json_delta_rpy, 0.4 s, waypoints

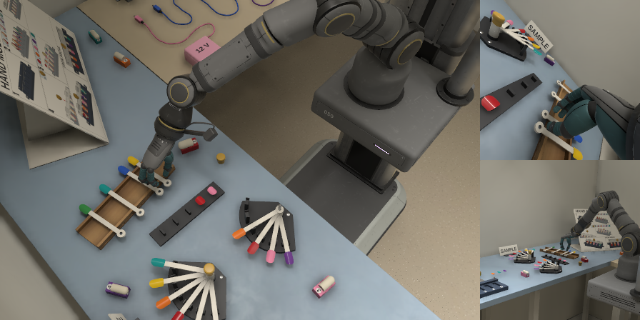R 592 -206 858, 5 0 -100, 100 -2 5, 18, tips 13 24 105, 18 55 106, 3 55 105. Base. Camera 848 254 1717, -40 -35 -84, -67 74 1

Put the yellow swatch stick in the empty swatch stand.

{"arm": {"position": {"x": -13.0, "y": 4.8, "z": -23.0}, "thumb": {"thumb_x": 0.1, "thumb_y": -0.4, "thumb_z": 0.1}, "index": {"index_x": 0.0, "index_y": -0.1, "index_z": 0.0}, "middle": {"middle_x": -0.2, "middle_y": 0.5, "middle_z": -0.3}}, "base": {"forward": 0.1, "left": 0.1, "turn_left": 0.0}}
